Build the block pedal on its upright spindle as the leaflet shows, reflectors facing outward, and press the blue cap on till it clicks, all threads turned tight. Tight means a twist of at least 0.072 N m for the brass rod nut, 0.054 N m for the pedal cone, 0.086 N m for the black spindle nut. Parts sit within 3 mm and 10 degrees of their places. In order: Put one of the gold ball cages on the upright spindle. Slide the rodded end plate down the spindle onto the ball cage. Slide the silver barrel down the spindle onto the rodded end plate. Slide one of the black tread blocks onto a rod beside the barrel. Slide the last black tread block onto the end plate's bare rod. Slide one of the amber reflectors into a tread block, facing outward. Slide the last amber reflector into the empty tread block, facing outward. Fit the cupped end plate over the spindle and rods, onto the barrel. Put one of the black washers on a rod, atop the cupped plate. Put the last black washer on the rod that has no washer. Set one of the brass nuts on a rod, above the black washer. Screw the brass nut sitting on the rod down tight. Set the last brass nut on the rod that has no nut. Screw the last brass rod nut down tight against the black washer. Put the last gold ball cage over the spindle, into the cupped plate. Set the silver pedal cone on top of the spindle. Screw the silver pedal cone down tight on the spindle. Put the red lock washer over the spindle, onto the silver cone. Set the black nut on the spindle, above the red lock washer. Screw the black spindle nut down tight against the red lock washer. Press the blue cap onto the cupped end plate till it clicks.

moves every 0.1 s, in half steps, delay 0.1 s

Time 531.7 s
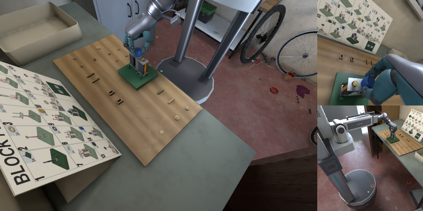C559 R486596363500600497404499472021t515529621i524564623m506566623r492529565l483531557e526543396

R498516500t504531487i497482495m500483493
R498512500t504530487r500500498
R498512500
R498514500
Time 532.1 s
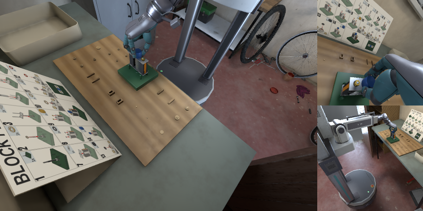C559 R486597363499600497404499472020t515528622i525562623m506565622r492529564l483531557e526544396

R498516500
R498518500
R500518500t504532486
R500520500
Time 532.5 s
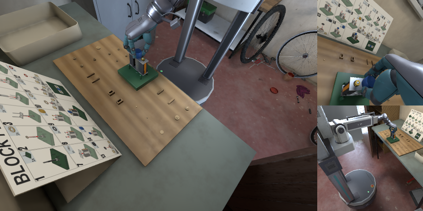C559 R486597362499600497404498472020t515528622i525562623m506565622r492529564l483531557e526545395

hold
R498518500
hold
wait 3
R498508500t501517494i498492498m500492497r500500499l500500501
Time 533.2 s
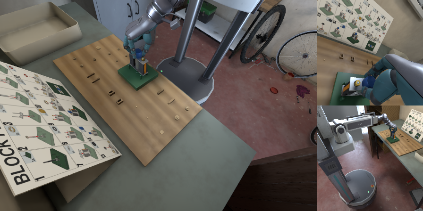C559 R486597362499600497404498472020t516528622i525561623m506565622r492529564l483531557e526545395

R498514500t499500500i500501500m500501500r500500501l500500501
Rt500499500r499500500l501500500
R500514502i500501500r500500499l501500500
Rt501500500i500501500m500502501r500500499
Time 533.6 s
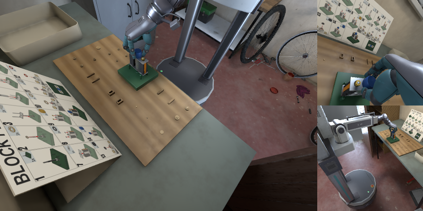C559 R486598362499600497404498472024t515525622i525563623m506565621r492528565l483531557e525545395

hold
Rt500496500i500505501m500507502r500500501l500500501
Rt500492500i499511500m500513502r499501506l499500505
Ri499510500m500516503l500499507
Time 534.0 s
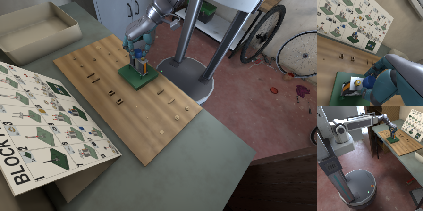C559 R486598363499600497404498472030t515522622i525568624m506567620r492528566l483530558e526545395

Rt500496500m501517504l500501509
Rt500501500m501517504r500501503l500501505
Rm501518504r500501503l500501503
R496498498t500503500m501519504r500501503l500501502
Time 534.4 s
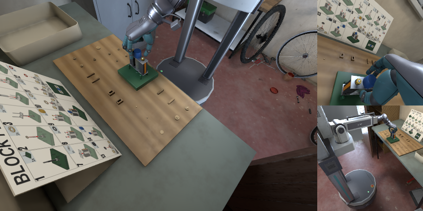C559 R487599363499600498404498473042t516519622i524574623m506579623r492530573l482531565e526546395

R496480498m500503501r500501503l500501502
R498462500m500491499r500501503l500501502
R498458502m500488499r500501503l500501502
R498460500m500491499l500501504
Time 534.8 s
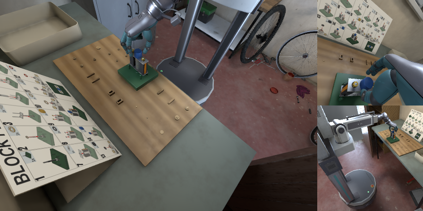C559 R486592363500600497404499473040t516521622i524575623m507579623r492531577l482532567e526540396

R498472500
R498482500
R498494500
hold
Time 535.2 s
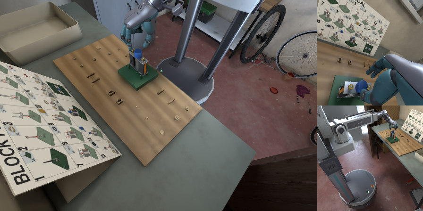C559 R486588363500600497404499473038t516521622i524575623m507575623r492532578l482533570e526537396

hold
R498484500
R496464502
R487448509
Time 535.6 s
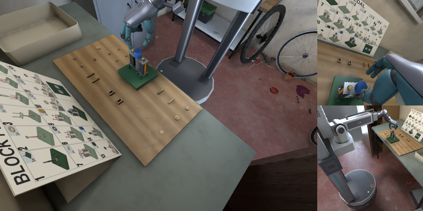C559 R486584363500600497404499473038t516521622i524575623m507575623r492532578l482533570e525534396

R475442520
R457448539
R444456553
R444466553
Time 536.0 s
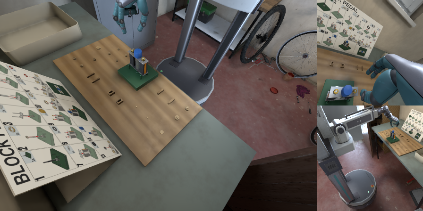C559 R478573370500600497404499472038t516521622i524575623m507575623r492532578l482533570e519525402

R453474545
R464480534i499499500
R474486524
R485494511
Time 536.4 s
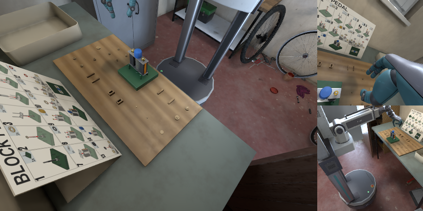C559 R471568378500600497404499472038t516521622i524574623m507575623r492532578l482533570e513521408

R494498504
hold
hold
hold
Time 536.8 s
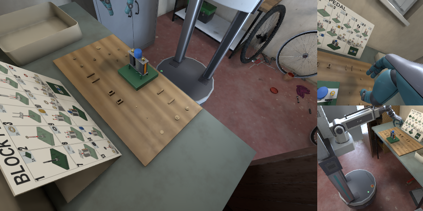C559 R470568378500600497404499472037t516522622i523574623m507575623r492532578l482533570e513521409

hold
hold
hold
hold
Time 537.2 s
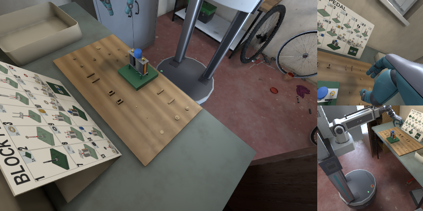C559 R470568378500600497404499472037t516522622i523574623m507575623r492532578l482533570e513521409

hold
hold
hold
hold
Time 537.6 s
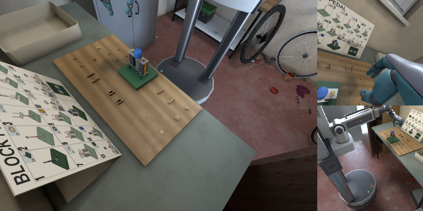C559 R470568378500600497404499472037t516522622i523574623m507575623r492532578l482533570e513521409

done
